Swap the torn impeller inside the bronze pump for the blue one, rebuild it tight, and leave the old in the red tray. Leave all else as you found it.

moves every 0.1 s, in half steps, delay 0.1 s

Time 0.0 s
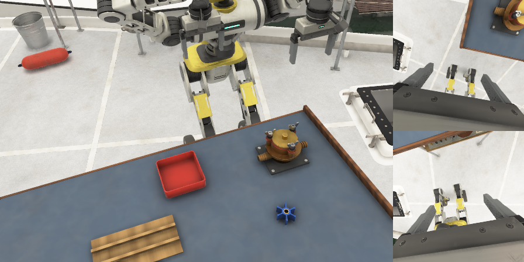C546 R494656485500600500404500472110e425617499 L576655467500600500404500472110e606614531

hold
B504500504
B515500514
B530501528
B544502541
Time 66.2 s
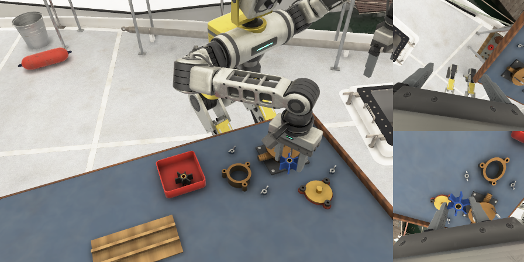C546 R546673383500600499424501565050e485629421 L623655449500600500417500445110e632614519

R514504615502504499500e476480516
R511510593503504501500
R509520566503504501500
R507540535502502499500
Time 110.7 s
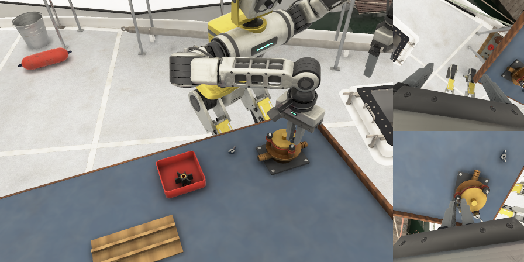C546 R553676401500600500430500572013e484627423 L623655449500600500417500445110e632614519

hold
hold
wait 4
R500506500
R500510500
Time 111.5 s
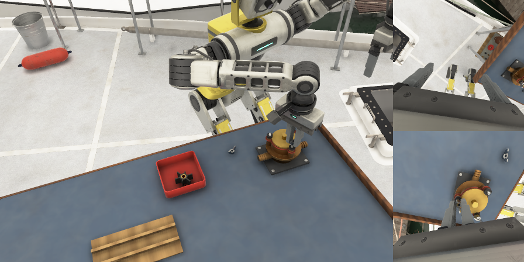C546 R552677401500600500430500572013e484627422 L623655449500600500417500445110e632614519

R500514500
R500514500500506500500
R500508500500538500500
R500502500500574500500
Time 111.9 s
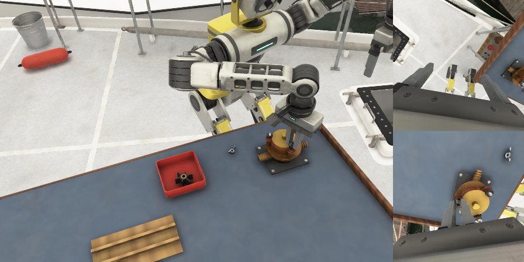C546 R553680401500600500431500573013e483628422 L623655449500600500417500445110e632614519

R500502500500592500500e503482510
R500502500500594500500
R500502500500594500500
R500502500500588500500
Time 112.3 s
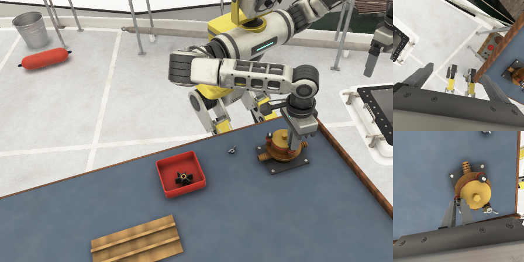C546 R553680400500600500485500599013e484625423 L623655449500600500417500445110e632614519

R500502500500556500500
hold
hold
R500502500500500500500
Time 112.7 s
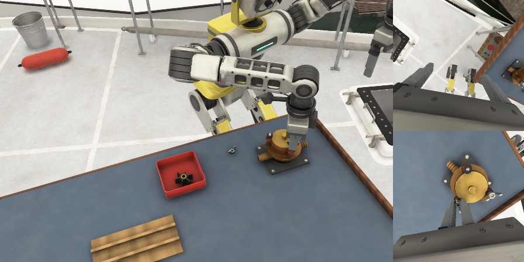C546 R553680400500600500527500596013e484624424 L623655449500600500417500445110e632614519

hold
R500502500500500500515
Re501494504
hold
R500500500500498500500
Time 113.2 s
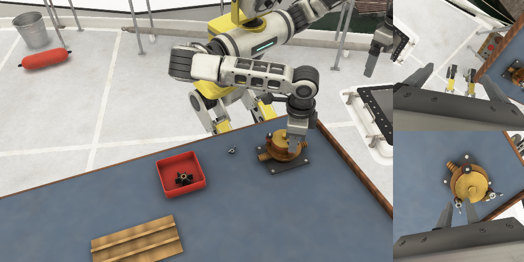C546 R552680400500600500528500596028e484623425 L623655449500600500417500445110e632614519

R500496500
R500472500
R499450498
R497460490
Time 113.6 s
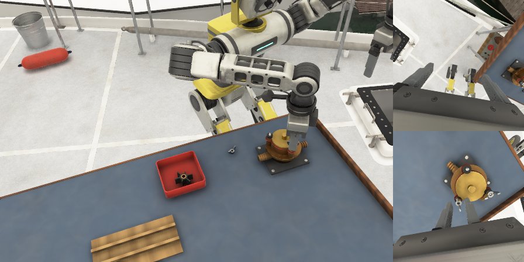C546 R552676400500600500527500596028e485622425 L623655449500600500417500445110e632614519

R494486483500500500472
R493500477
R495502477
R497506484
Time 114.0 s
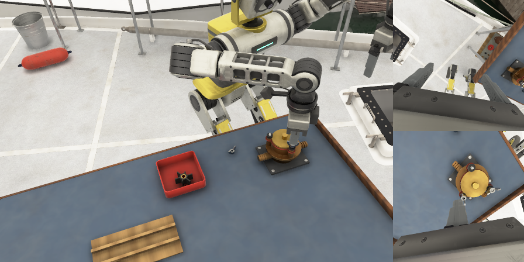C546 R551673397500600500527500596000e485622425 L623655449500600500417500445110e632614519

R498512494
R500520500
R499522503
R487516511500494500500
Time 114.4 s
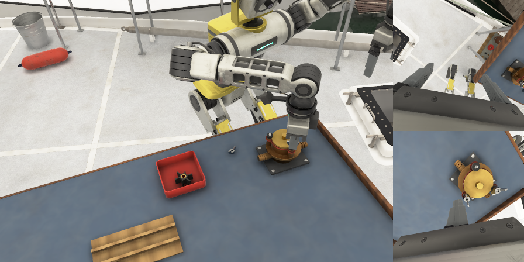C546 R551676395500600500527500596000e485623425 L623655449500600500417500445110e632614519

R476506523500488500500
R481500531500486500500
R495498537500488500500
R512500538502486499500e502490508
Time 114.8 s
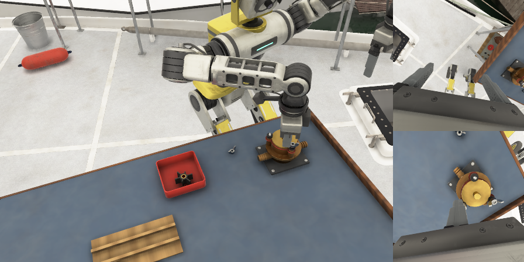C546 R548677400500600499520501598000e480624425 L623655449500600500417500445110e632614519

R525500532502486499500
R535500516501486502500
R540500500500488500500
R537500484499486498500
